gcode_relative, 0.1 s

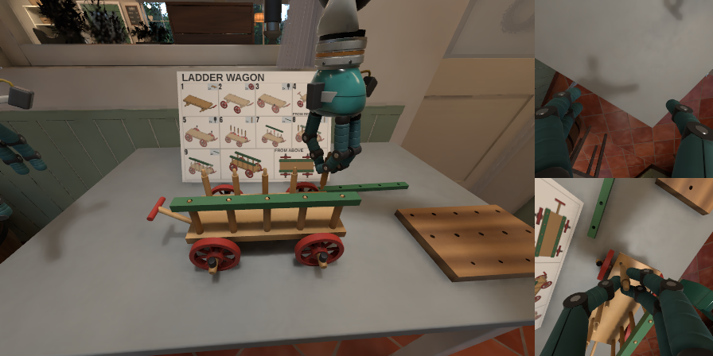R 463 -119 886, -3 -6 -100, -87 -48 6, 0, tips 0 -10 145, 12 11 147, -12 2 144. L 439 380 881, 1 0 -100, -85 -53 0, 118, tips 0 69 145, 12 -67 147, -12 -67 147. Base. Head -3 36. Camera 196 -4 1050, 81 -4 -58, -5 -100 0

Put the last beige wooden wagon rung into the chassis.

T1 G91 G1 X0.2 Y0.2 Z-1.1
T2 G91 G1 X0.0 Y0.0 Z0.0 A0.0 B0.0 C0.0 S118.4
